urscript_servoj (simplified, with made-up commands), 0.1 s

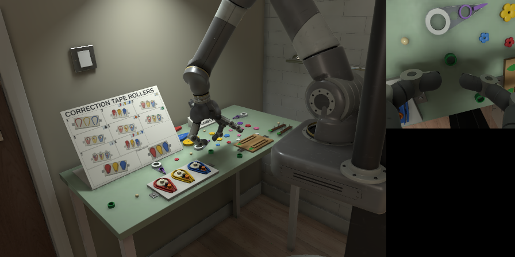R joints 11 27 15 121 -36 43 122, 505 -21 53, -3 -14 -99, -35 -93 14, 22, tips 0 -24 158, 30 125 157, 0 22 160, -30 124 157. Torso joints 673. Base. Camera -177 801 569, 63 -67 -39, -75 -66 -7
servoj([0.2005, 0.4791, 0.2699, 2.1086, -0.6295, 0.7575, 2.1341])
rq_move(218)
set_thumb([0.000, -0.024, 0.158])
set_index([0.030, 0.125, 0.157])
set_middle([0.000, 0.022, 0.160])
set_ring([-0.030, 0.124, 0.157])
set_torso([0.673])
set_base([0.000, 0.000, 0.0000])

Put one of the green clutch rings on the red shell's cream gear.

servoj([0.1860, 0.5417, 0.2386, 2.0791, -0.6424, 0.7432, 2.1623])
set_base([0.000, 0.000, -0.0001])
